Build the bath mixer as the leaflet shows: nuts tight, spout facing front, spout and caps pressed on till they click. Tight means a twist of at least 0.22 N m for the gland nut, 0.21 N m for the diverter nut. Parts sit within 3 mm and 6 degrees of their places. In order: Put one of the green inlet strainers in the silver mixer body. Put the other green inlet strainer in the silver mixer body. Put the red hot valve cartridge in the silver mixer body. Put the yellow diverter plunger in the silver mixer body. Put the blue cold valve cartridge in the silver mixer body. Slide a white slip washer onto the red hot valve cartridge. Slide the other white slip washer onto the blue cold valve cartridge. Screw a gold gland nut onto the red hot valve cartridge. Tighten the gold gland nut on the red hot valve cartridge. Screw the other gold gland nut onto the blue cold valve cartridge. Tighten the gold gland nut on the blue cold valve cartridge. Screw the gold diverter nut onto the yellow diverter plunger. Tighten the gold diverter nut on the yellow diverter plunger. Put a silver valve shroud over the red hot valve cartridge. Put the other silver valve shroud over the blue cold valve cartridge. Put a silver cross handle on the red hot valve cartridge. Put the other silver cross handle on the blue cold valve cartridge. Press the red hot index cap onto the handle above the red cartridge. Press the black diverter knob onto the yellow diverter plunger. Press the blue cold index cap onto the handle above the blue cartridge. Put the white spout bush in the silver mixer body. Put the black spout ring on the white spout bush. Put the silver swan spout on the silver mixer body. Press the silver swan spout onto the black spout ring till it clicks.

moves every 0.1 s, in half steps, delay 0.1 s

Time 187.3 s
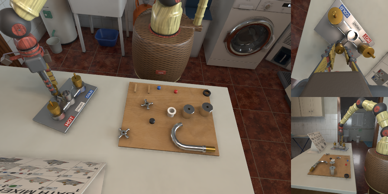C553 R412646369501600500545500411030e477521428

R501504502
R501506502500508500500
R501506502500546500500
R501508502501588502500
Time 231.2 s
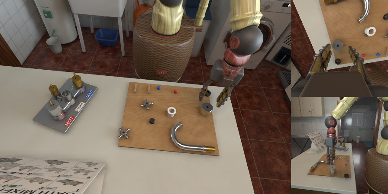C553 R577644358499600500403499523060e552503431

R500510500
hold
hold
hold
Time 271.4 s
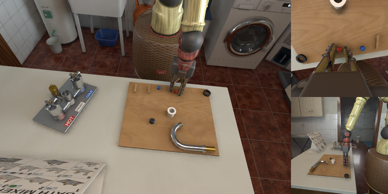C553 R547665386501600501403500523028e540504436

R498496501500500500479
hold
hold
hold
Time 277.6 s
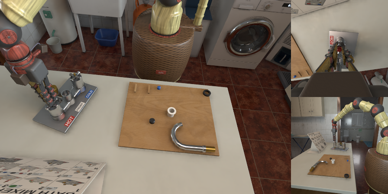C553 R420636345501600501403501523014e482523417

R502510504
R502514504
R504520503
R504524503
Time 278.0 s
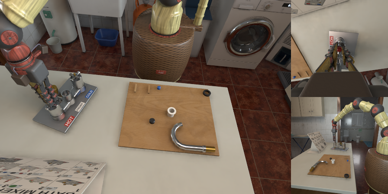C553 R420636345501600500403501523014e481524417

R504528503
R500498500500500500500
R501498502
hold
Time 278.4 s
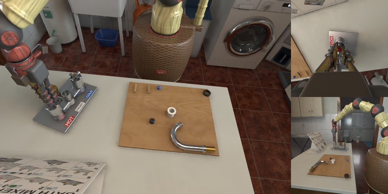C553 R420636345501600501403501523014e481524417

hold
hold
hold
R502496504
hold
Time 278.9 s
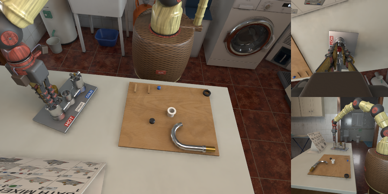C553 R420636345501600501403501523014e481523417

hold
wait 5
R502496504500500500511
hold
hold
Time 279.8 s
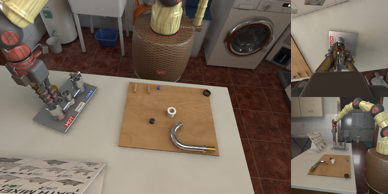C553 R420636345501600500403501523014e482523418

hold
hold
hold
hold
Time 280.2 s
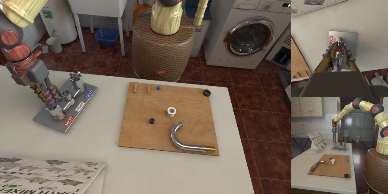C553 R420636345501600500403501523025e482523418

hold
R504482500
R509470500
R522460499
R542464502502500499509
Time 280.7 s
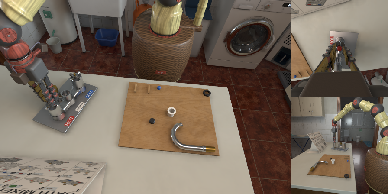C553 R420633345501600500403501523025e483522418

R572484502
R598506499500500500500
R614520499
R621522500
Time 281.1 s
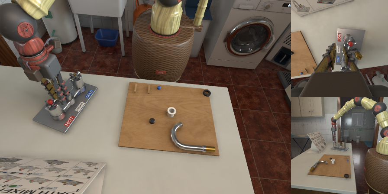C553 R435631345501600501403501523025e491515420

R624524501
R624524501
R624524501
R624524501
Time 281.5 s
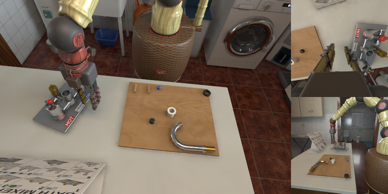C553 R461636344500600501403500523034e503510422

R625522500
R625524500
R623524499
R618524499
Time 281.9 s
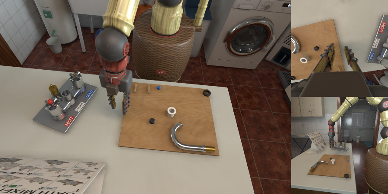C553 R488642344500600501403500523034e515508422

R606520499
R591520500499500498500
R567524502
R544526501
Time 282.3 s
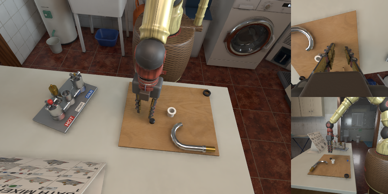C553 R511648344500600501403500523034e525508420

R521524500
R505518502
R499510503
hold
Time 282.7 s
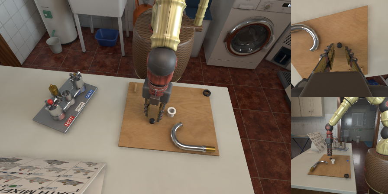C553 R518654344500600501403500523034e527511418

hold
hold
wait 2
R496498500
hold
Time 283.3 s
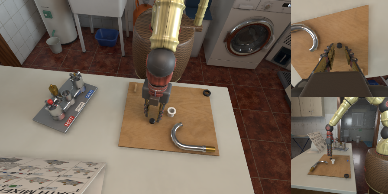C553 R517654344501600500403501523034e527511417

R496496502
hold
hold
R502512504
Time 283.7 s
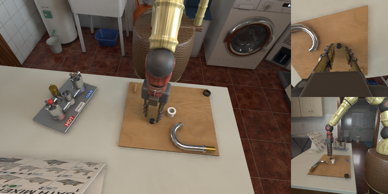C553 R517654344501600500403501523034e526511417

R502528504
R502536504
R500534500
R501530502
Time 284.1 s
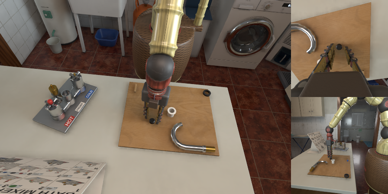C553 R517659344501600501403501523034e526514415

R501522502
R499510503
hold
R499496503
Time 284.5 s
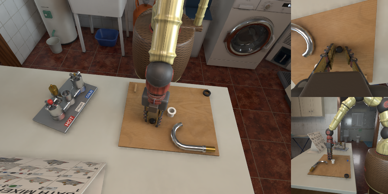C553 R518665344501600501403501523034e526516412

R499496503500500500476
hold
hold
hold
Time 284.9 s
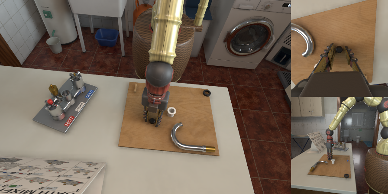C553 R517665344501600501403501523034e526516412

hold
hold
hold
hold
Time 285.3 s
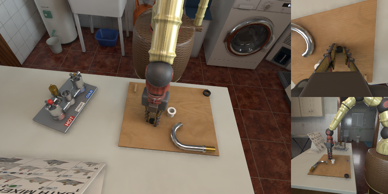C553 R517665344501600501403501523022e526516412

hold
hold
hold
hold
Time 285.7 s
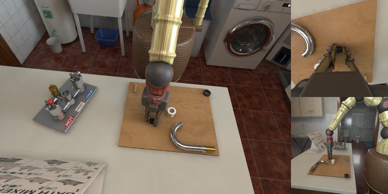C553 R517665344501600501403501523022e526516412

R496482502
R490464503
R469452510
R443452517
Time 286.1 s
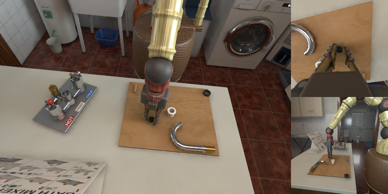C553 R517661344501600500403501523021e526515414

R410458522
R386464529
R373466531
R372468534
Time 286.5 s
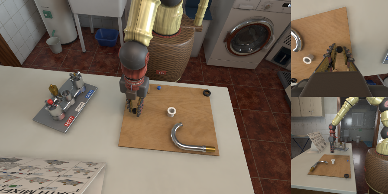C553 R495652349502600500403502523021e518510420

R372468534
R372466534
R371466532
R374468533
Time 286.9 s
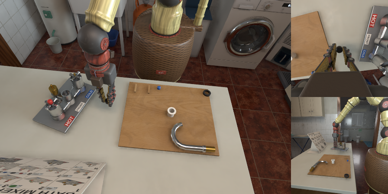C553 R468645356502600500403502523021e507509426

R373466531
R373466531
R376468532
R379468532
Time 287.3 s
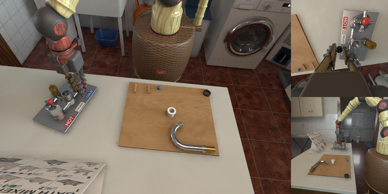C553 R440638362502600500403502523021e495510429

R393470529
R409474525
R430482518
R452490513
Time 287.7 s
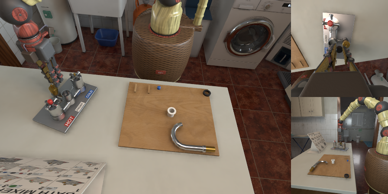C553 R417633368502600500403501523021e484513431

R474502507
R491510505
R499508503
hold
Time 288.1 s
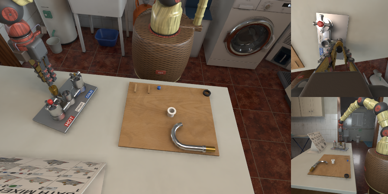C553 R412635369501600501403501523021e480516430

hold
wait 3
R505496502
hold
hold
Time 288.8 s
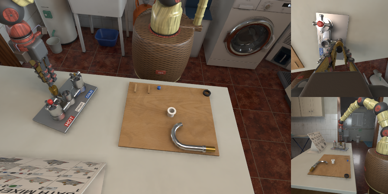C553 R412635369501600501403501523021e480516430

hold
hold
R501500502
R501506502
R502508504
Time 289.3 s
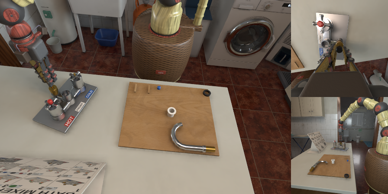C553 R412635369501600501403501523021e480516430

R502508504
R502508504
R504508503
R503508501
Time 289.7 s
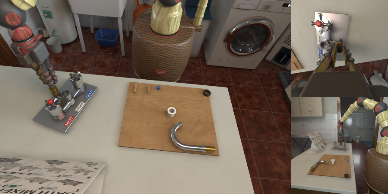C553 R412638369501600501403501523021e479517430

R503508501
R502508504
R502508504
R504506503
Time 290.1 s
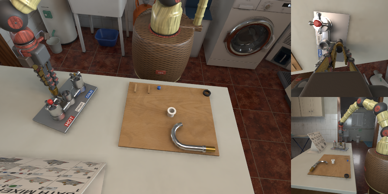C553 R412640369501600501403500523021e479518429

R504506503
R504512503
R504516503
R504520503
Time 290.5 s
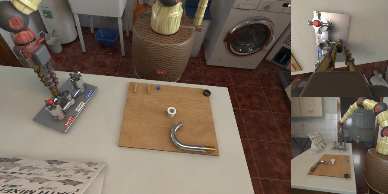C553 R412641369500600500403500523021e478518429

R504526503
R504530503
R501496502500500500500
hold
